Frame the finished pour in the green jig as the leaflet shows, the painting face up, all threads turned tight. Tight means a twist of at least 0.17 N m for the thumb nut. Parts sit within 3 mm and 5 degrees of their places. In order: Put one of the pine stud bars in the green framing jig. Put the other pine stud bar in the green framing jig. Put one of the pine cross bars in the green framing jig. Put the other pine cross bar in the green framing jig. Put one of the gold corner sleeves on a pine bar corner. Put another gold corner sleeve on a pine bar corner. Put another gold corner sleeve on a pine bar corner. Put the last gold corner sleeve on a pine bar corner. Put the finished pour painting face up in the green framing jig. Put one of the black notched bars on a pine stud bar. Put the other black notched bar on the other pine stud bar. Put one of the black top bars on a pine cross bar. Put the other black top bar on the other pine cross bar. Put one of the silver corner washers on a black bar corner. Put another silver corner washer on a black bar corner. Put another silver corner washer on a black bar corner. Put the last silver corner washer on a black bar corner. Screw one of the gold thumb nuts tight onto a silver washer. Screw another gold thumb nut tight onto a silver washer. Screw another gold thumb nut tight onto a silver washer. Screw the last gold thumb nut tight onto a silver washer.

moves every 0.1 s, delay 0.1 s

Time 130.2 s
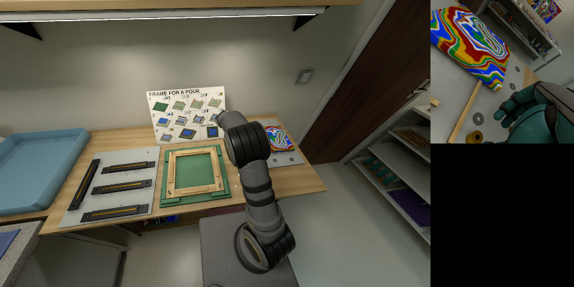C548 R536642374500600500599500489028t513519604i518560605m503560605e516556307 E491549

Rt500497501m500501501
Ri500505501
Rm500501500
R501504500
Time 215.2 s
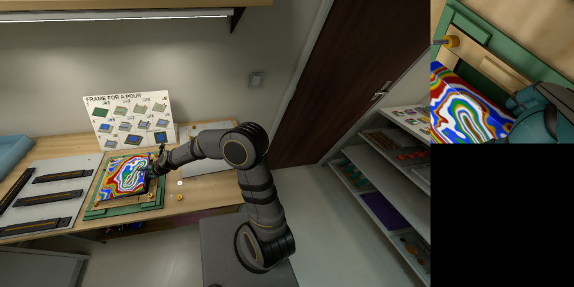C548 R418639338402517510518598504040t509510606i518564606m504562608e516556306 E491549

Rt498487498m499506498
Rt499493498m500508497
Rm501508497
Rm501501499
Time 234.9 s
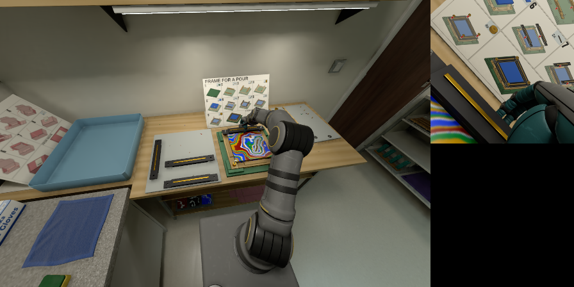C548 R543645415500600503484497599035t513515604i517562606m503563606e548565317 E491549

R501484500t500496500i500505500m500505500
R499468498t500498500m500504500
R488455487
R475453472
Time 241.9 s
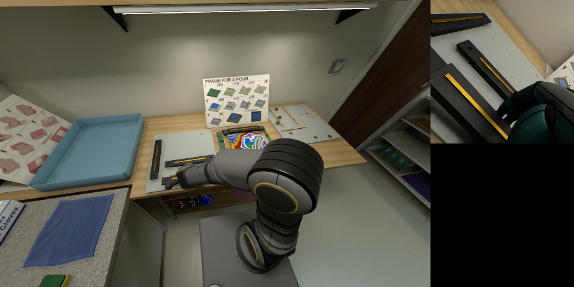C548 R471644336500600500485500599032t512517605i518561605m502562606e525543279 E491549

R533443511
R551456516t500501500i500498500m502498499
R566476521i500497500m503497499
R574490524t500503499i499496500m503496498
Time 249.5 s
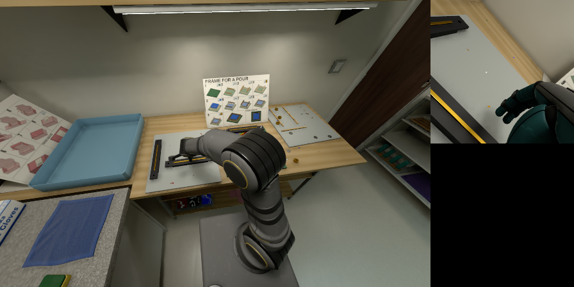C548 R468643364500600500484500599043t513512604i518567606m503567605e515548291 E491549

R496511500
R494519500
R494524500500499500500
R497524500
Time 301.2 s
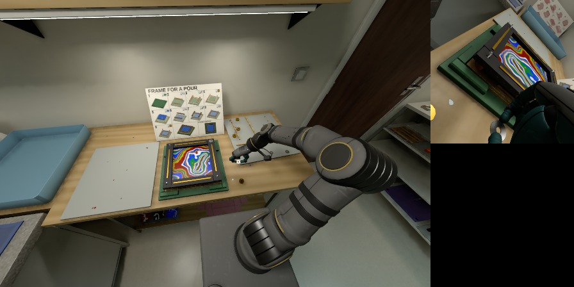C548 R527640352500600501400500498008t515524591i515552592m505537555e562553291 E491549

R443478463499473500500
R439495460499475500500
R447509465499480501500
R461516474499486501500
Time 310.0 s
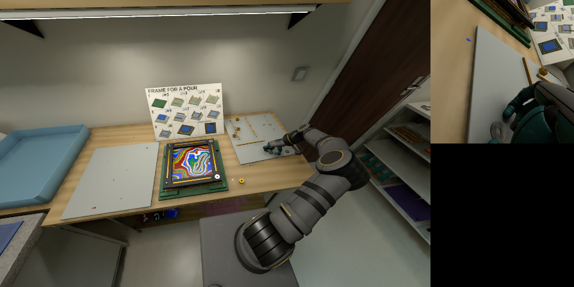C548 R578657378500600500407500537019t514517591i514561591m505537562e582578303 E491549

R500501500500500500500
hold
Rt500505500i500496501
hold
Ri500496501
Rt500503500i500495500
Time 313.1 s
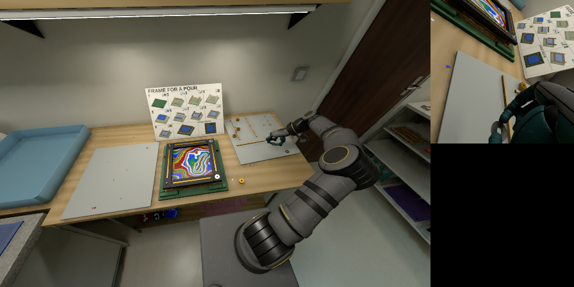C548 R575636378500600500407500537008t515524591i515552592m505537555e577570300 E491549

R421482502
R414493503
R412498503
R411501503
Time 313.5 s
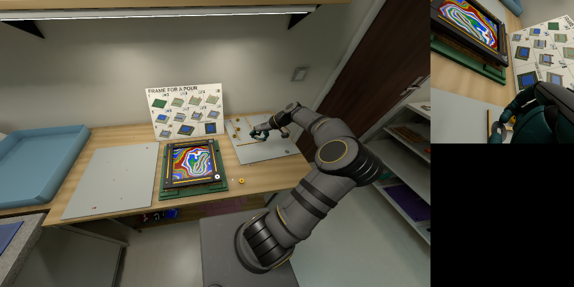C548 R550630379500600500407500537008t515524591i515552592m505537555e569560298 E491549

R412501502
R412501502
R412500502
R412501502
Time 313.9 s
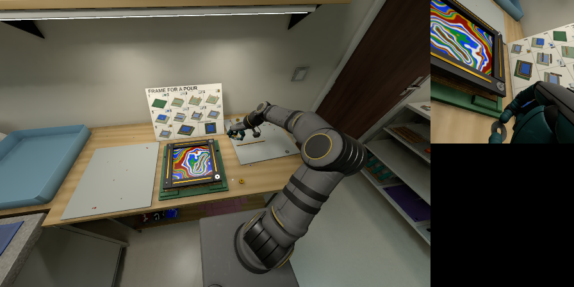C548 R522630380500600500407501537008t515524591i515552592m505537555e560556300 E491549

R412500503
R411500503
R411500503
R412501502
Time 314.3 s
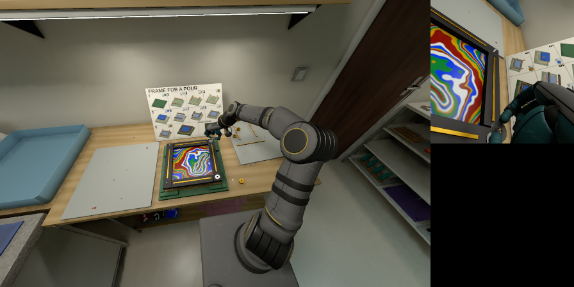C548 R490631381500600499407501537008t515524591i515552592m505537555e547557309 E491549

R412501502t499503499i501494497m500501499
R412501502
R412502503
R415505503
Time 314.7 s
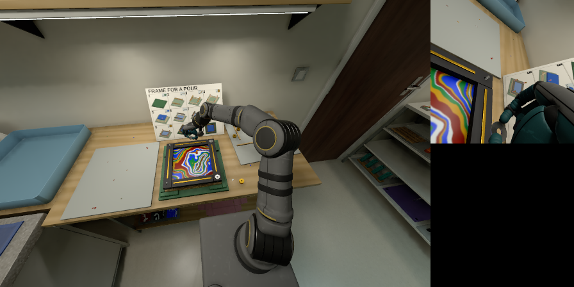C548 R461631382500600499407501537008t514524591i515552592m505538554e532561316 E491549

R429514502
R447521501
R470519501
hold
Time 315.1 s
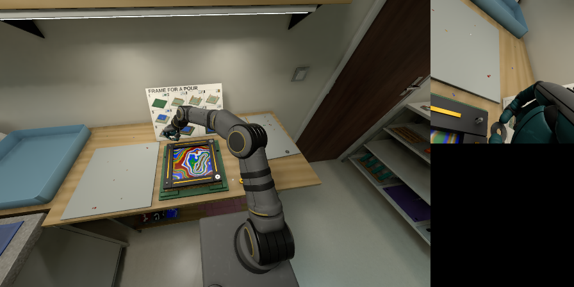C548 R443635383500600499407501537008t514523591i515552591m505538554e521568320 E491549

hold
R500501500
hold
hold
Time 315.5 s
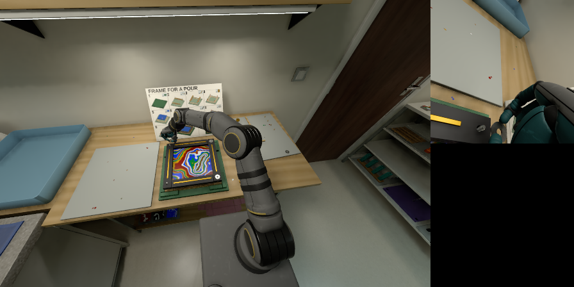C548 R440638383500600500407500537008t514523591i515552591m505538554e518570321 E491549

hold
hold
R502498500
R503498500
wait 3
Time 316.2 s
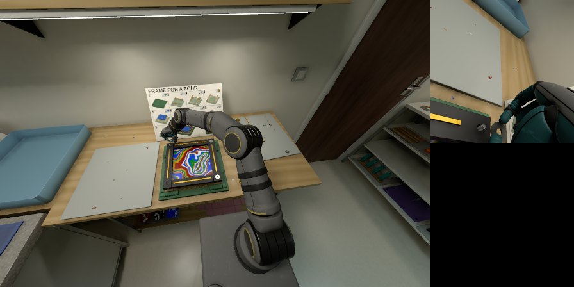C548 R441637383500600500407500537008t514523591i515552591m505538554e519570321 E491549

R497505498
R494509496499500500500
R493512495
R494511496
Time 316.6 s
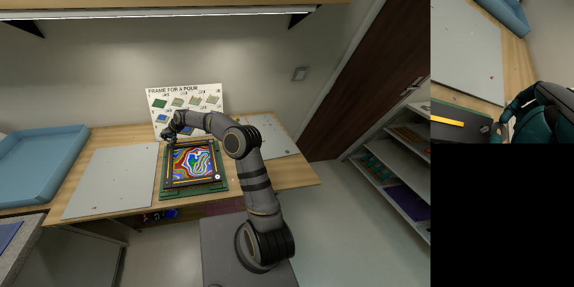C548 R439639382500600499407500537008t514523591i515552591m505538554e517571322 E491549

R496509497499500500500
R498507498
R500506500
R501506500
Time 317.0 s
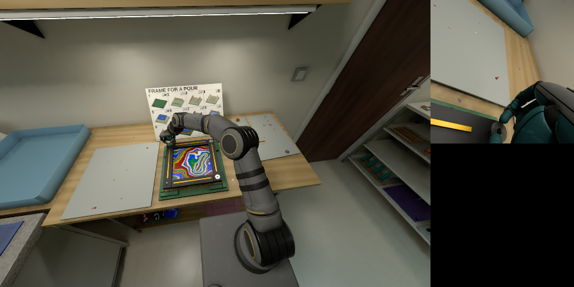C548 R438642381500600498407501537008t514523591i515552591m505538554e517572322 E491549

R501507500
R501508500
R501506500
hold
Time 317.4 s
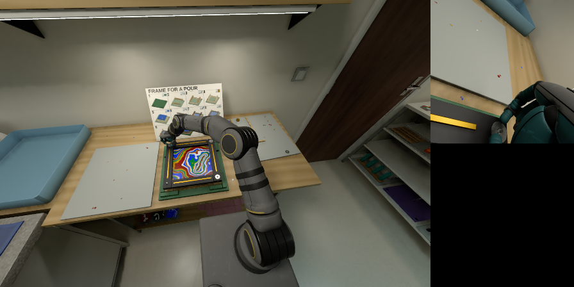C548 R438644381500600498407501537008t514523591i515552591m505538554e516573323 E491549

R501501500
hold
hold
R501499500500502500500i501496498
R501499500500503500500t500501500i500499500
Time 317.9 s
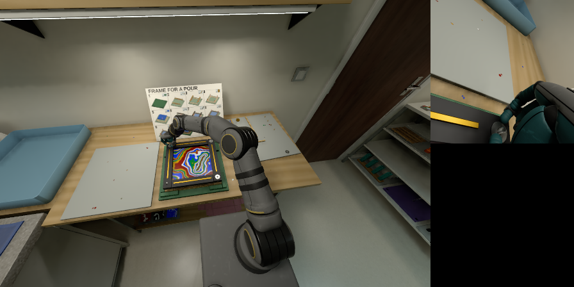C548 R438645381500600498407501537008t514523591i515552591m505538554e516573323 E491549

Rt500499500i500501500
Rt500498500
Rt500497500i500503500
R501497500t500494501i499508500m500499503
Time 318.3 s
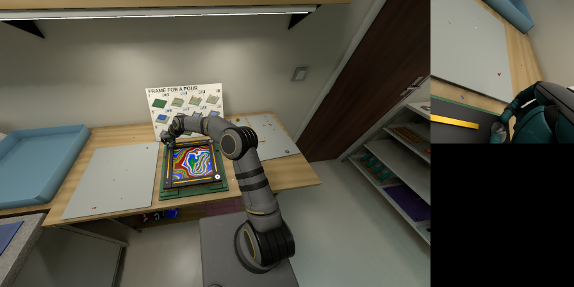C548 R438645381500600498408501540011t514522591i515553592m505538554e516572322 E491549

R502482500500501500500t500495500i499509500m500500505
R506466500500503500500t500496499m500500505
R523453500500510500500t500499499m500500505
R544451500500517500500m500499504
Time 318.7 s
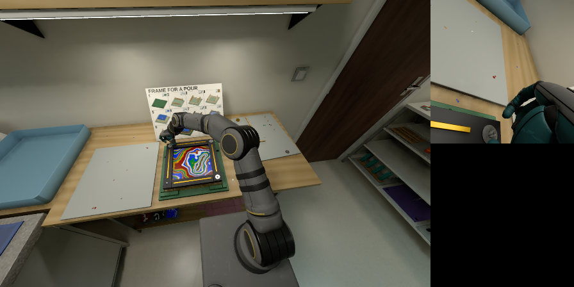C548 R439639381500600498409501541019t514517591i514561592m505537559e517570321 E491549

R566464499500524500500
R581479498500529500500
R588492498500533500500
R591498498500535500500
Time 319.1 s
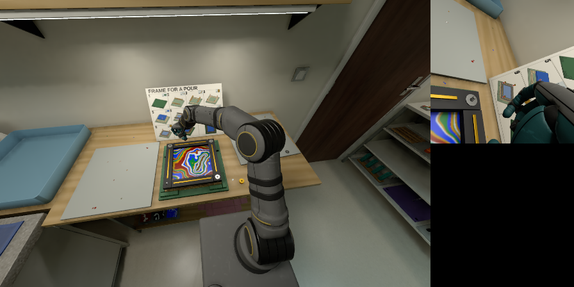C548 R462628381499600499426500567019t514517591i514562592m505536562e527553306 E491549

R592500498500537500500
R592501498500539499500
R592501498500541499500
R592500498499542499500
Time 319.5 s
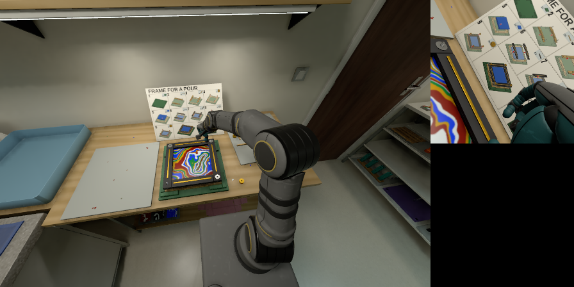C548 R488628380499600499455500589019t514517591i514562592m505536562e530547295 E491549

R592500498500543500500
R592500498500543499500
R591500498500543499500
R591500498500544499500
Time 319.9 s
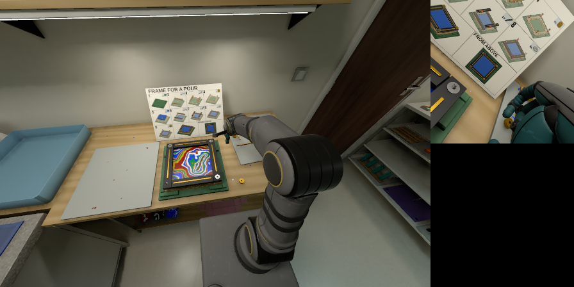C548 R521628379499600500506500600019t514517591i514562592m505536562e532544284 E491549

R592500499500544499500
R592501499500544499500
R592501499499543498500
R592501499499542498500
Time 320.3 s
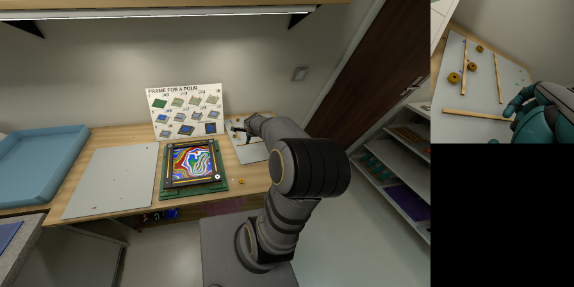C548 R550629378498600500552501585019t514517591i514562592m505536562e534544285 E491549

R592500499500540498500
R592500499500539499500
R592502499500537499500
R590507499499535499500e518518537
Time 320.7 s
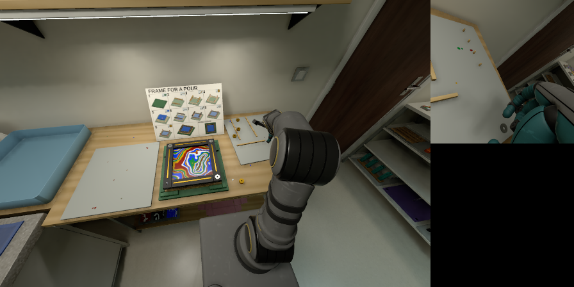C548 R575629377499600500581501559019t514517591i514562592m505536562e536546291 E491549

R581523499499532499500
R568540499500530499500
R545552500500524499500
R524553500500518498500
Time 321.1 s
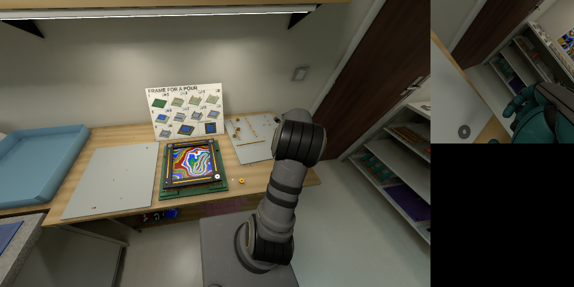C548 R602638376499600500597501523019t514517591i514562592m505536562e542555307 E491549

R508539501
R501522501500505499500
hold
hold
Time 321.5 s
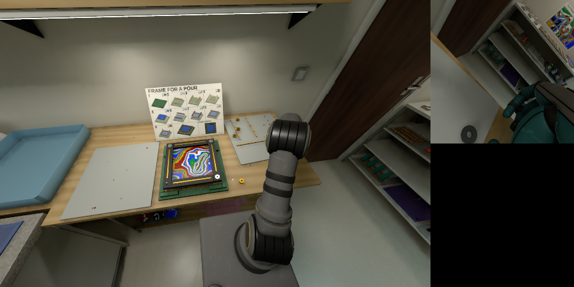C548 R604648376500600500599500514019t514517591i514562592m505536562e543560314 E491549

hold
R500500500
hold
hold
R499500500
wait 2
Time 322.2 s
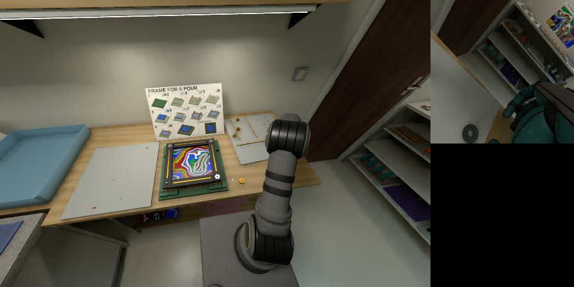C548 R604648376500600500599500514019t514517591i514562592m505536562e543560314 E491549

R500500500
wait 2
R498507504
R496513508
R495520510
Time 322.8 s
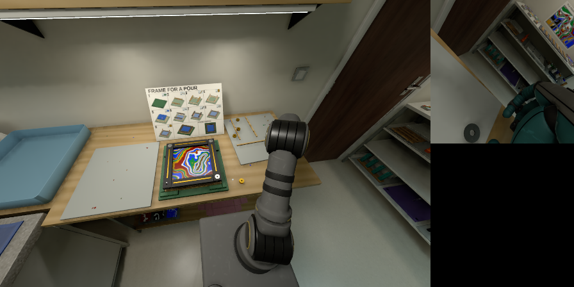C548 R604649376500600500599500514019t514517591i514562592m505536562e542560314 E491549

R496522509
R498520506501500500500
R499516503
hold
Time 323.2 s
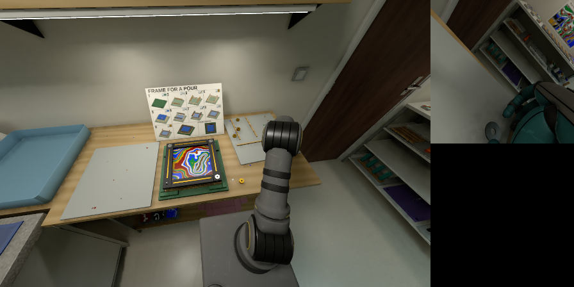C548 R602656379500600500599500514019t514517591i514562592m505536562e542564318 E491549

R500504500
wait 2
Rt501503500i500498501
Rt501505500i500495501
hold
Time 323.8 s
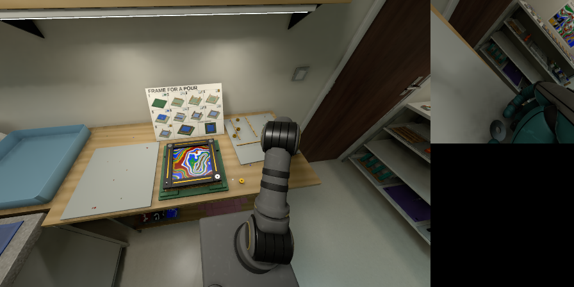C548 R602657379500600501599500514018t514517591i514562591m505536562e542565319 E491549

Ri500495500
Rt500502500i501495500
Ri501495500
Rt500502500i501495501
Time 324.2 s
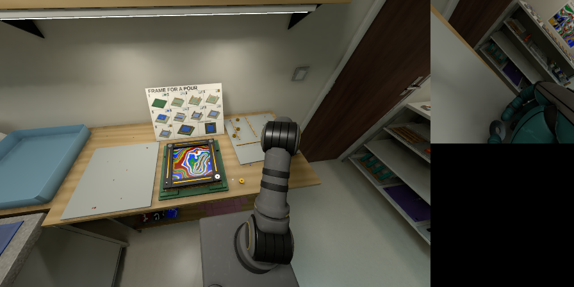C548 R602657379500600501599500514011t515522591i514556591m505536562e542565319 E491549

Rt500503500i500496501
Rt500501500i499500500
Rt500501499i500499499
Rt500503498i500497498m500500497
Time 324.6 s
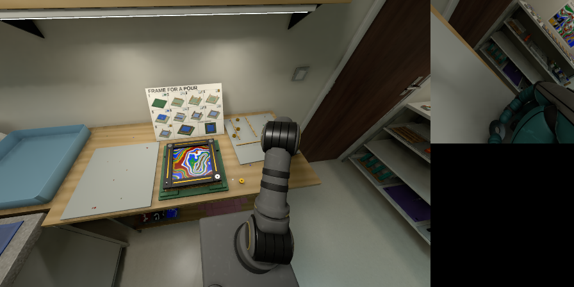C548 R602657379500600501599500514008t514523591i515552592m505536562e542565319 E491549

R500499500
R500496500t501504499i501496499
R500493500m500500497
R500490500
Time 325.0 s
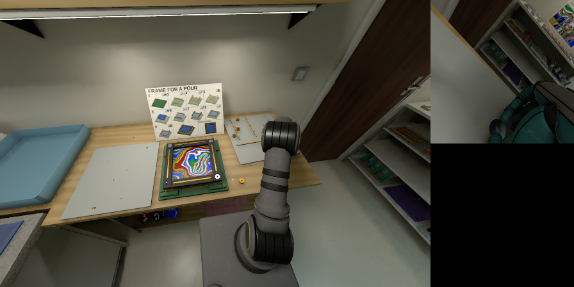C548 R602657379500600500599500514008t514524591i515552591m505536559e542565319 E491549

R500489500t500503499m500500497
R500488500
Rm500501498
Rt500503498
